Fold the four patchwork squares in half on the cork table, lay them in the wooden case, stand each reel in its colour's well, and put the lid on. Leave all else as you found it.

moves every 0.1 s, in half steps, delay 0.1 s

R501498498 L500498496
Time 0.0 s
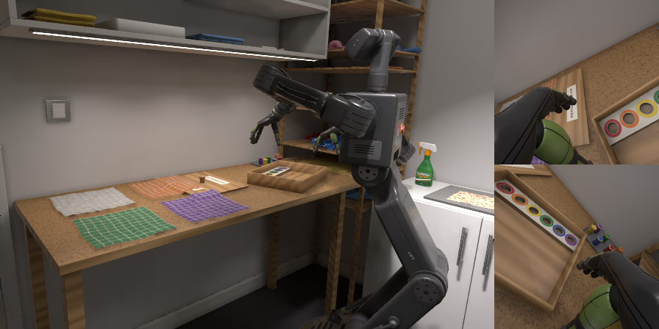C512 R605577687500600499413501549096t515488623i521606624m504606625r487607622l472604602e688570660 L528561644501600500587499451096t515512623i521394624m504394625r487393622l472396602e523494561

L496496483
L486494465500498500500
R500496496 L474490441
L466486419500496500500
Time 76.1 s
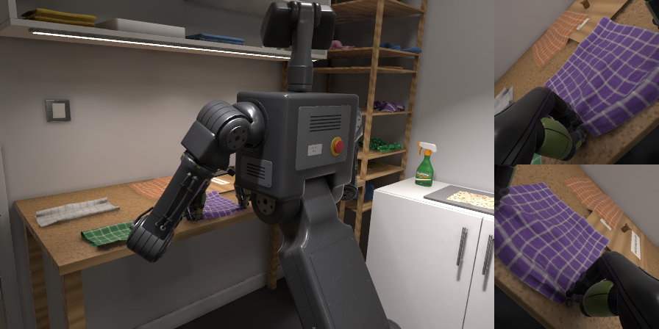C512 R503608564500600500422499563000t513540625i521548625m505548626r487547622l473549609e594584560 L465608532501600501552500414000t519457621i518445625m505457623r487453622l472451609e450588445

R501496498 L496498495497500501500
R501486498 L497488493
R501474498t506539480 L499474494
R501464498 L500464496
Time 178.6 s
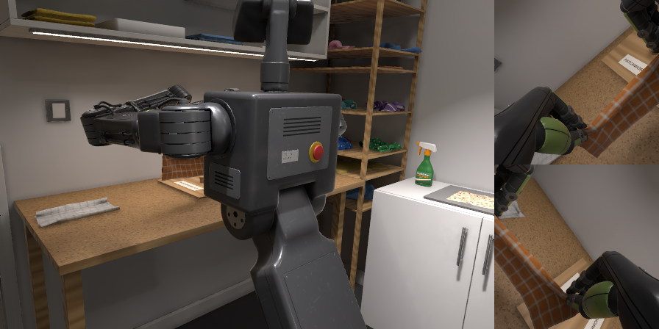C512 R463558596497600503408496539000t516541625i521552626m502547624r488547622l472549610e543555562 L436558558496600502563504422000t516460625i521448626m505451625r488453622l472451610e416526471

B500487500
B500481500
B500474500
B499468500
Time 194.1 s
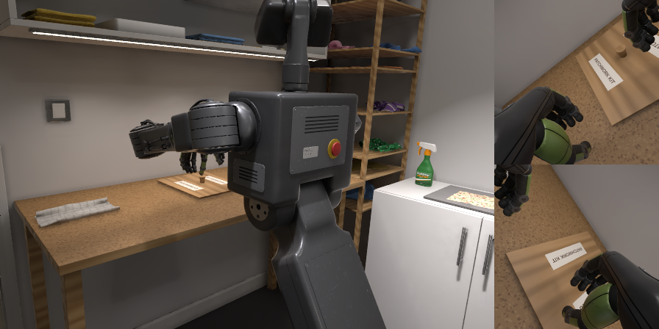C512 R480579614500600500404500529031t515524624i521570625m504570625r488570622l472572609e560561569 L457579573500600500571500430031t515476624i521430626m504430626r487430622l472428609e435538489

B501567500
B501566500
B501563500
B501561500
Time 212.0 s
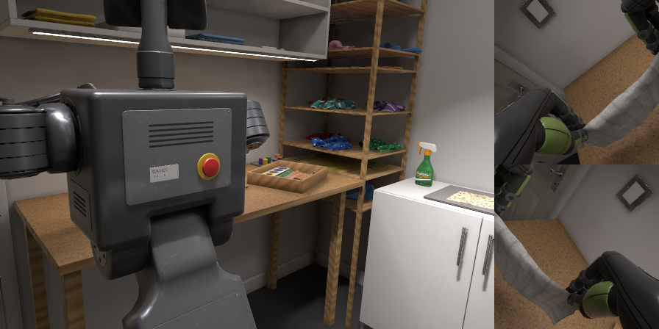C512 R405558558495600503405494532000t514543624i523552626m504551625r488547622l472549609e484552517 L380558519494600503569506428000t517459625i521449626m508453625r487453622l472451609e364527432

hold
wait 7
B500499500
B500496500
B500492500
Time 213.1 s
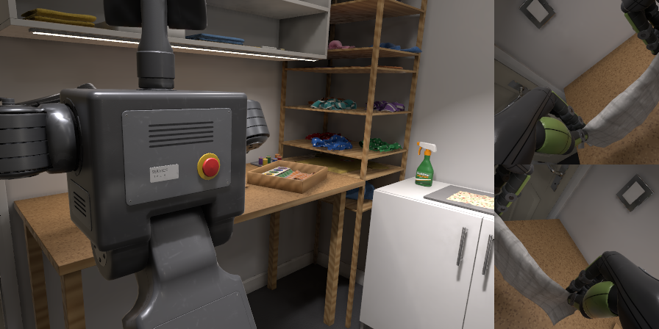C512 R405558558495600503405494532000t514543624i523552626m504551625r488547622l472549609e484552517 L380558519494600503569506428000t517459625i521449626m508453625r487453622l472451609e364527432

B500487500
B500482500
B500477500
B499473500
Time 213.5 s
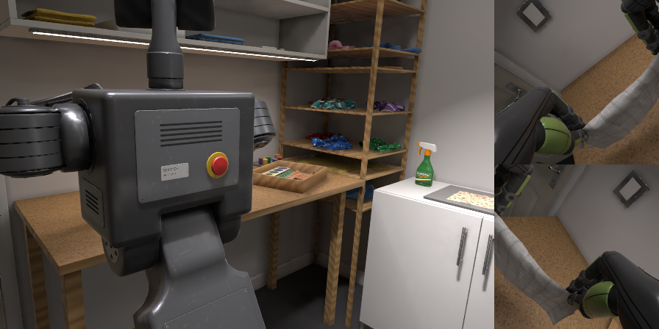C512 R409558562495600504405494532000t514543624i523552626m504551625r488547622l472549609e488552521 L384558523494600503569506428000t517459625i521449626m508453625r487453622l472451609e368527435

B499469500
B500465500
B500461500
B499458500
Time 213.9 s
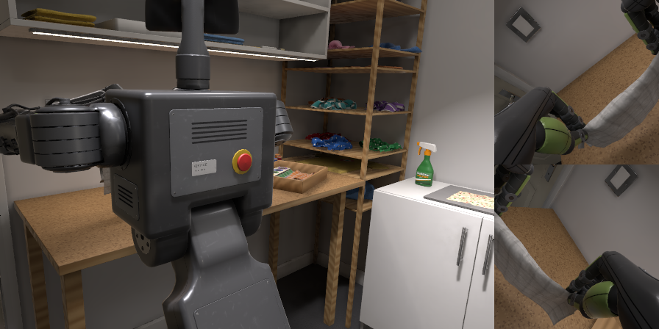C512 R421557571495600504405494532000t514543624i523552626m504551625r488547622l472549609e499552530 L396558532494600503569506428000t517459625i521449626m508453625r487453622l472451609e379527444

B499455501
B500451501
B500449500
B499446500
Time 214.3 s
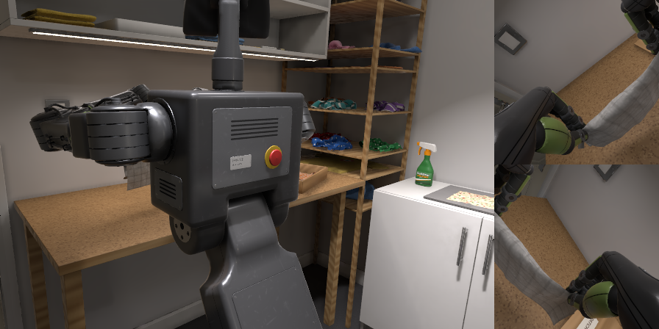C512 R436557584495600503405494532000t514543624i523552626m504551625r488547622l472549609e514552542 L411558545494600503569506428000t517459625i521449626m508453625r487453622l472451609e394527457

B499444500
B499441500
B499439500
B499438501
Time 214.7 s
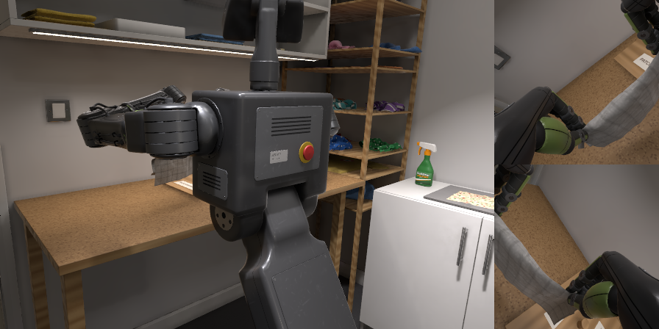C512 R456558601495600503405494532000t514543624i523552626m504551625r488547622l472549609e533552558 L431558562494600503569506428000t517459625i521449626m508453625r487453622l472451609e413527472

B499438501
B499437500
B499436500
B499436500
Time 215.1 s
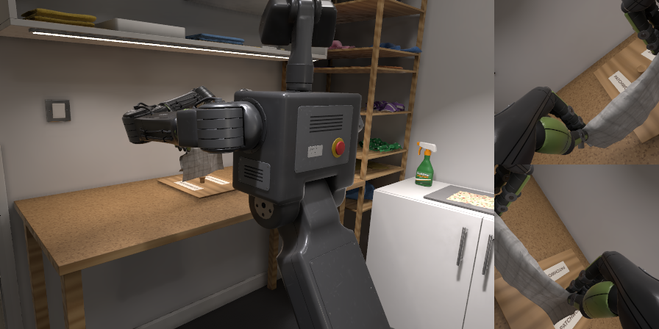C512 R478558619495600503405494532000t514543624i523552626m504551625r488547622l472549609e554552576 L452558579494600503569506428000t517459625i521449626m508453625r487453622l472451609e435527490

B500437500
B500437500
B499438501
B499439501
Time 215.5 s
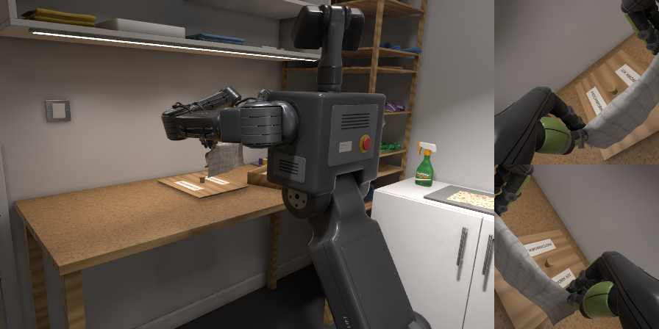C512 R499558637495600503405494532000t514543624i523552626m504551625r488547622l472549609e576552594 L474558598494600503569506428000t517459625i521449626m508453625r487453622l472451609e456527508

L499496494500500500500 B499441500
B499443500
L499498497 B499446500
B500448500
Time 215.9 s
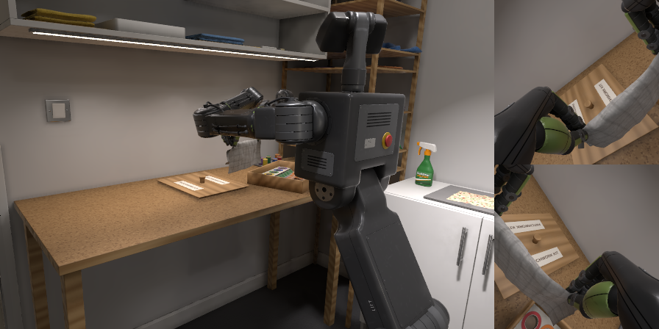C512 R519558653495600503405494531000t514543624i523552626m504551625r488547622l472549609e596552611 L494558614494600503569506428000t517459625i521449626m508453625r487453622l472451609e477527525

B500451500
B499454501
B499458501
B500461500
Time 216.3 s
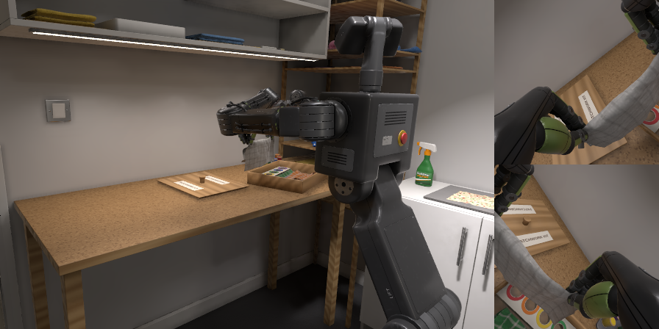C512 R535558667495600503405494531000t514543624i523552626m504551625r488547622l472549609e613552625 L510558628494600503569506428000t517459625i521449626m508453625r487453622l472451609e493527539

B500465500
B499469500
B499474500
B500478500
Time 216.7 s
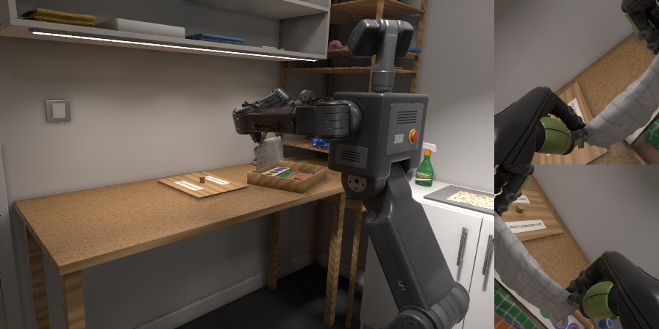C512 R546558677495600503405494531000t514543624i523552626m504551625r488547622l472549609e625552635 L521558637494600503569506428000t517459625i521449626m508453625r487453622l472451609e505527549

B500482500
B500486500
B500491500
hold
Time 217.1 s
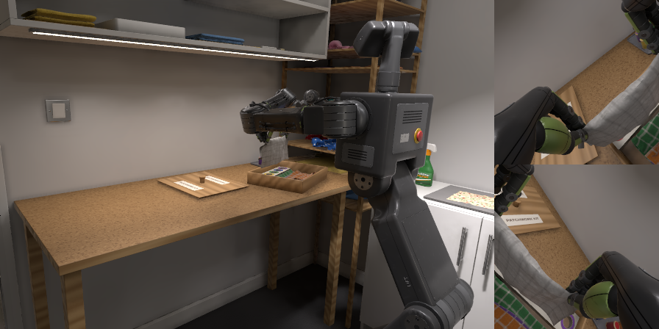C512 R552558681495600503405494531000t514543624i523552626m504551625r488547622l472549609e631552641 L527558642494600503569506428000t517459625i521449626m508453625r487453622l472451609e512527554

hold
hold
hold
hold
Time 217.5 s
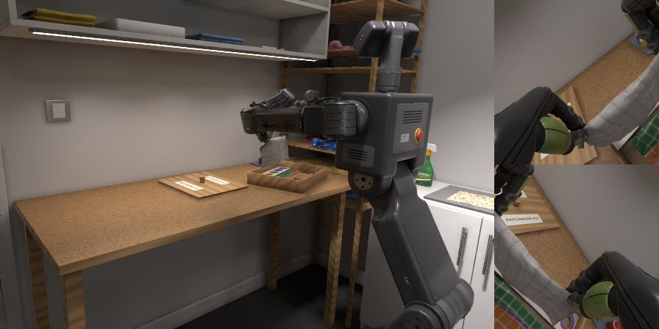C512 R552557681495600503405494531000t514543624i523552626m504551625r488547622l472549609e632552641 L527558642494600503569506428000t517459625i521449626m508453625r487453622l472451609e512527555

hold
hold
hold
hold
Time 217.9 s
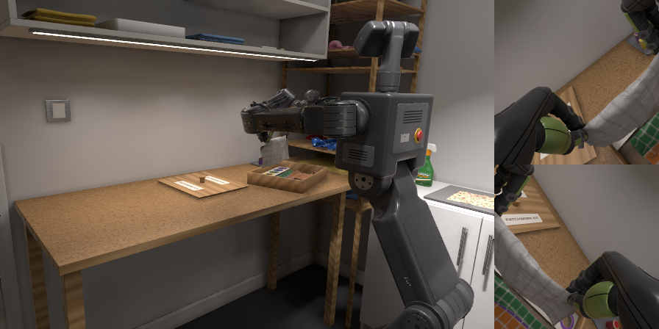C512 R552558681495600503405494531000t514543624i523552626m504551625r488547622l472549609e632552641 L527558642494600503569506428000t517459625i521449626m508453625r487453622l472451609e513527555

hold
hold
R500498507 L503500507
R501500517502498501500 L503500518502498501500
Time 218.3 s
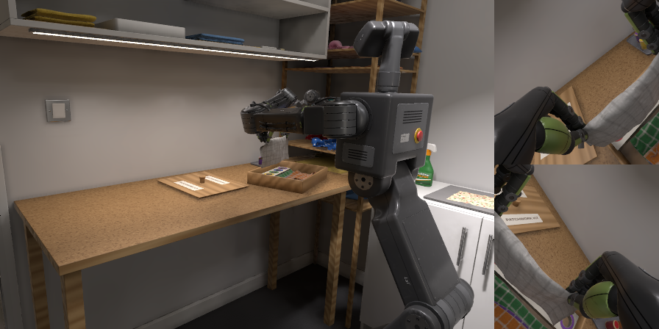C512 R552558682495600503405494531000t514543624i523552626m504551625r488547622l472549609e632552641 L527558642494600503569506428000t517459625i521449626m508453625r487453622l472451609e513527555

R501502529 L503502528
R501504536502498504500 L505504534503498502500
R498504537502498504500 L505504536502498504500
R501504536502498504500 L504504535502498504500
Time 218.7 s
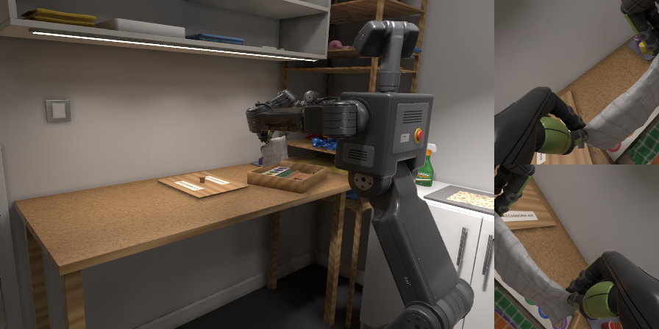C512 R552559689493600504405492530000t514543624i523552626m504551625r488547622l472549609e631550642 L528559650493600504570508429000t517459625i521449626m508453625r487453622l472451609e517526559

R500508533502496504500 L503510533503498502500
R498514529 L503520525503498502500e523494517
R497526517503498502500 L500528514503498502500e512490510
R498536506503500502500 L498534503503498502500e506498506
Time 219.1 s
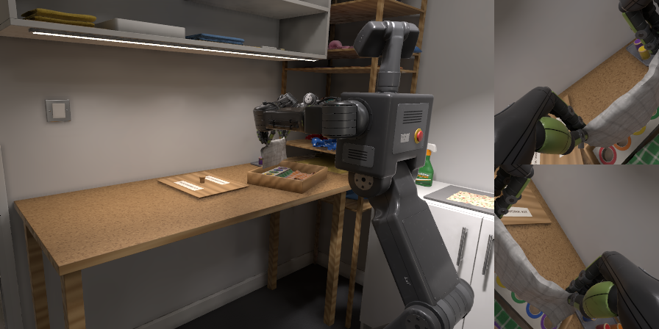C512 R552562697491599505404490528000t514543624i523552626m504551625r488547622l472549609e630547643 L529563657491599505571510430000t517459625i521449626m508453625r487453622l472451609e523526564

R501538498503500502500 L499536497503500502500e500502500
R500538496502500504500 L500538496e502512501
R500538496 L500538496501500503500e504518500
R506538494501500503500 L506540494501500503500
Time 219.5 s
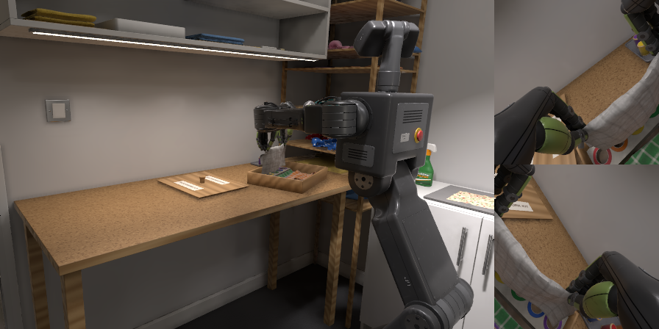C512 R552571697489599506405487527000t514543624i523552626m504551625r488547622l472549609e631552641 L528572658489599506571512431000t517459625i521449626m508453625r487453622l472451609e523526564

R516532489503500502500 L516532489502500504500
R525526483503502502500 L525524483
R532518480501500503500 L530518479
R533516478501500503500 L533516478502500501500
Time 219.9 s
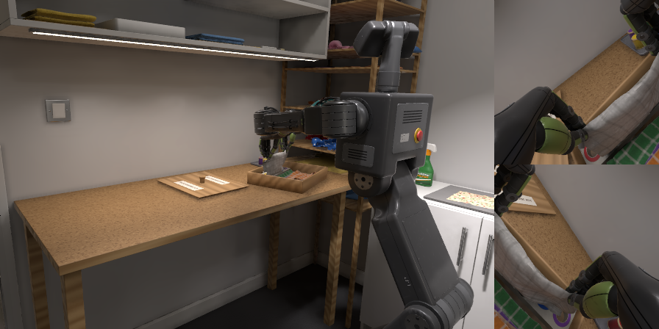C512 R555578695487599508405485528000t514543624i523552626m504551625r488547622l472549609e636558639 L532579655487599507571514431000t517460625i521449626m507453625r487453622l472451609e523530564

R533516478 L533516478502500504500
R532514480502500501500 L530516479
R525510483 L525512483
R517506487501500503500 L517508487502500501500
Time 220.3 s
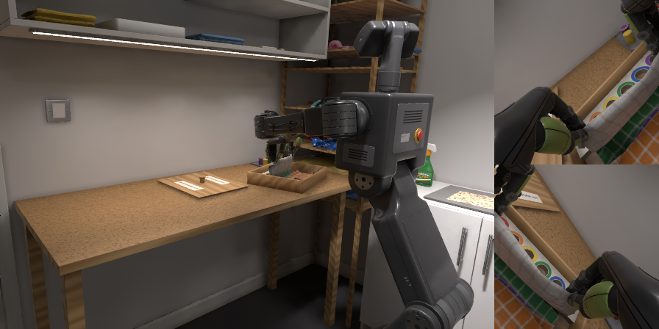C512 R562582692486599509405484527000t514543624i523552626m504551625r488547622l472549609e645565637 L539583652485599508570516431000t517460625i521449626m507453625r487453622l472451609e524533563

R509502494
hold
hold
hold
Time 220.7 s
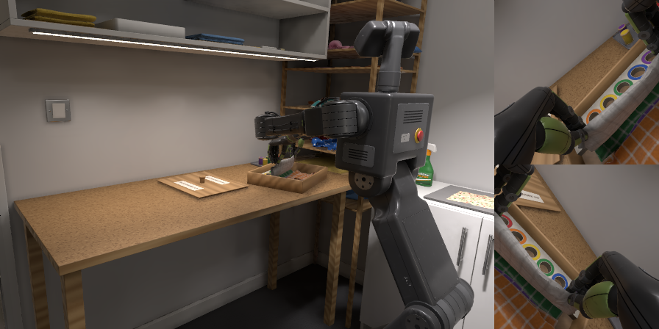C512 R564583691484598509405483527000t514543624i523552626m504551625r488547622l472549609e648567636 L541584651485598509570517431000t517460625i521449626m507453625r487453622l472451609e524534563

hold
R498496496 L500496496
L499496494
hold
hold
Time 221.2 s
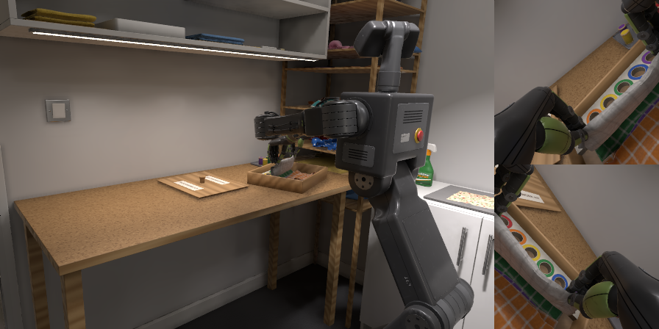C512 R564583691485598509405483527000t514543624i523552626m504551625r488547622l472549609e648567636 L540584650485598509570517431000t517460625i521449626m507453625r487453622l472451609e524534563

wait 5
R506502494499500497500 L506502494498500499500
R510506492 L510506492
R516508489499500497500 L515510491499500497500
R520510487498500496500 L519512488498500496500
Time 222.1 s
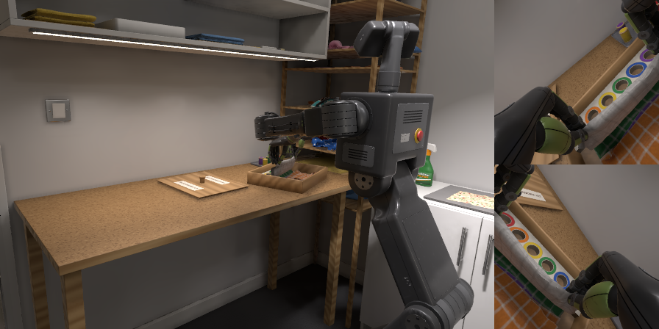C512 R565584690486599509405484527000t514543624i523552626m504551625r488547622l472549609e648567636 L542585650486599508570516431000t517460625i521449626m507453625r487453622l472451609e524535563

R520512487498500496500 L520512487498500496500
R520512487498500496500 L520512487498500496500
R519514486498500496500 L519514486498500496500
R519514486498498496500 L520516487498500496500
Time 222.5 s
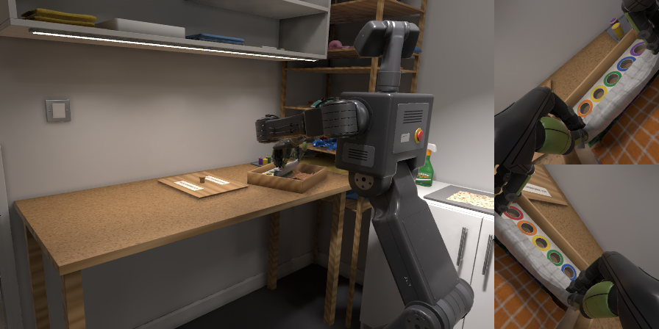C512 R570588688489599507405487528000t514543624i523552626m504551625r488547622l472549609e652569634 L546588647489599506571512431000t517459625i521449626m507453625r487453622l472451609e525537563

R517514487496498495500 L517516487498500496500
R519514488496500495500 L517516487499500494500
R517516487497500493500 L517516487499500494500
R517516487497500493500 L516516489497500493500
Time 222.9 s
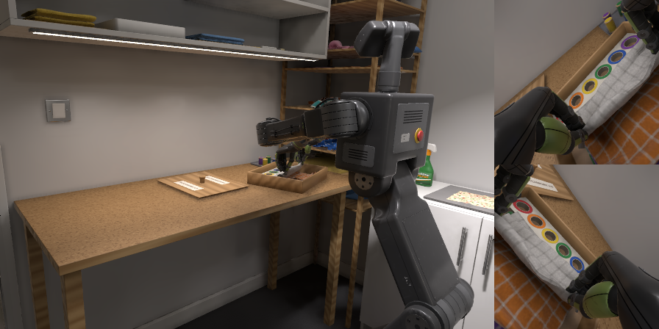C512 R574591685492600504404491527000t514543624i523552626m504551625r488547622l472549609e656570633 L551592645492600505571509430000t517459625i521449626m508453625r487453622l472451609e526540563

R516516489497500493500 L516516489497500493500
R515516488497500493500 L515518488496500495500
R515518488497500493500 L515520488496500495500
R516518489497500493500 L514518490497500493500
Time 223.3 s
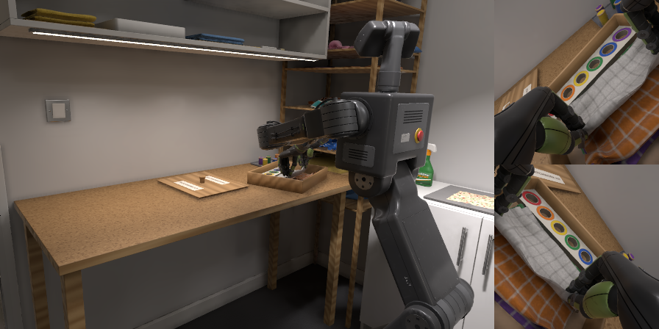C512 R578596683497600502404497527000t514543624i523552626m504551625r488547622l472549609e658571632 L555597643496600502571504430000t517459625i521449626m508453625r487453622l472451609e527542563

R513514491498500496500 L513512491497500493500
R507508493499500497500 L510508492
R503502495
hold
